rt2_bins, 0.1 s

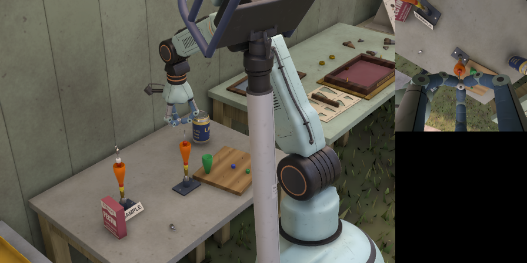R 489 -4 251, 0 -1 -100, 23 -97 1, 11, tips 0 -14 132, 12 7 132, -12 7 132. Base. Camera -665 917 1119, 65 -56 -52, -66 -75 -2

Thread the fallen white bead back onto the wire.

0 125 125 128 128 128 121 255 128 128 128 128 128 128 128 128 128 128 128 128
